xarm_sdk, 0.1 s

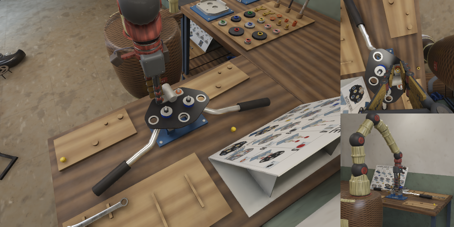R 439 -99 993, -1 0 -100, -99 10 1, 18. Camera 807 -197 1422, -54 20 -82, 43 90 -7
arm.set_servo_cartesian([438.7, -99.1, 992.8, 179.5, -0.1, -95.9])
arm.set_gripper_position(119)

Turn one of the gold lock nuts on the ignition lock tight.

arm.set_servo_cartesian([442.0, -98.7, 992.3, 179.5, -0.1, -73.5])
arm.set_gripper_position(188)
